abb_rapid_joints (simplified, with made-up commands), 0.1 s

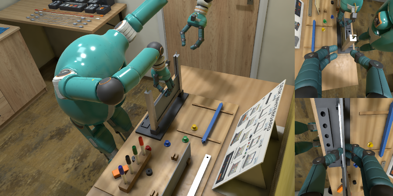R joints 123 44 -79 111 103 -82 93, 397 19 158, 7 7 -100, 100 1 7, 0, tips 0 -9 145, 12 9 146, -12 8 146. L joints 137 88 -101 94 -30 86 -149, 438 216 304, -17 -58 -80, -99 10 14, 32, tips 0 25 145, 12 -24 146, -12 -24 147. Torso joints 430. Base. Camera 901 -824 980, -45 61 -65, 86 48 -14
T_ROB_R: MoveAbsJ [123.4,43.7,-78.6,110.8,103.3,-81.8,93.2], v10, fine, tool0;
T_ROB_R: g_MoveTo 0.2;
T_ROB_R: Set_thumb [0.0,-8.8,145.4];
T_ROB_R: Set_index [11.5,8.5,146.4];
T_ROB_R: Set_middle [-11.5,8.3,146.5];
T_ROB_L: MoveAbsJ [137.5,88.0,-100.7,94.3,-30.0,86.0,-149.5], v10, fine, tool0;
T_ROB_L: g_MoveTo 31.5;
T_ROB_L: Set_thumb [0.0,24.6,145.4];
T_ROB_L: Set_index [11.5,-23.9,146.4];
T_ROB_L: Set_middle [-11.5,-24.2,146.8];
Set_torso [430.2];
Set_base [0.0,0.0,0.0];

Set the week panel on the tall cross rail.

T_ROB_R: MoveAbsJ [123.4,43.7,-78.6,110.9,103.3,-81.7,93.2], v20, fine, tool0;
T_ROB_R: g_MoveTo 4.7;
T_ROB_R: Set_thumb [0.0,-11.8,145.4];
T_ROB_R: Set_index [11.5,11.5,146.4];
T_ROB_R: Set_middle [-11.5,11.3,146.5];
T_ROB_L: MoveAbsJ [135.1,83.6,-100.9,94.8,-34.8,79.6,-148.6], v300, fine, tool0;
T_ROB_L: g_MoveTo 32.2;
T_ROB_L: Set_thumb [0.0,24.8,145.5];
T_ROB_L: Set_index [11.5,-23.8,146.5];
T_ROB_L: Set_middle [-11.5,-23.7,146.4];
Set_base [-0.1,-0.2,0.0];
